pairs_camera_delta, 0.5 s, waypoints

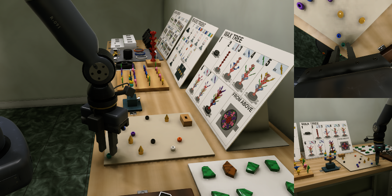R -103 132 614, 1 90 43, 89 19 -42, 24. Base. Camera 420, -1 -90 -43

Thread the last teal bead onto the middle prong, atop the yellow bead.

position x=+0 y=+16 z=+9 rotation rx=-0.1 ry=+0.0 rz=+0.0 grip=+1 | base forward=+0 left=+0 turn_left=+0.0
